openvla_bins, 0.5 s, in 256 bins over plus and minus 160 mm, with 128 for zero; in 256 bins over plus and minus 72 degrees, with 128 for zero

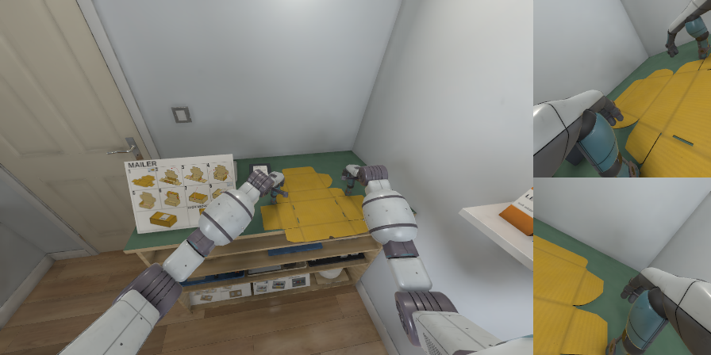R 425 34 948, 4 61 79, 18 -78 60, 91, tips 21 2 153, 30 113 155, 6 114 154. L 54 74 898, 9 61 79, -33 76 -55, 90, tips 22 -3 153, 30 -113 155, 6 -113 155. Base. Camera 1530, 0 -78 -62

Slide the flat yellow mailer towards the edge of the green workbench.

118 147 103 128 129 129 199 128 128 128 128 128 128 128 128 128 117 146 106 128 129 129 203 127 129 129 128 128 128 128 128 128 128 128 128
